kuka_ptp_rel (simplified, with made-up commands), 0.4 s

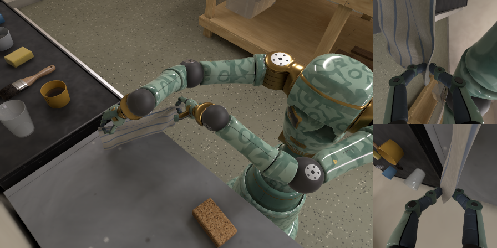R joints 88 48 -61 71 32 -97 -68, 539 -411 1051, 36 -62 -70, 36 78 -51, 0, tips 0 5 95, 0 16 96. L joints 88 -15 -74 71 -85 45 -28, 338 -318 1051, -12 -88 -47, -20 -44 88, 0, tips 0 -4 95, 0 -14 96. Torso joints 337. Camera 738 66 1651, -47 -41 -78, -69 72 4

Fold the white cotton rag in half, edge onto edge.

R: PTP_REL {A1 0.02, A2 0.15, A3 -0.08, A4 0.09, A5 -0.08, A6 0.31, A7 -0.60}
R: GRIP(0.0)
L: PTP_REL {A1 -0.07, A2 -0.16, A3 -0.01, A4 -0.06, A5 -0.08, A6 -0.36, A7 0.40}
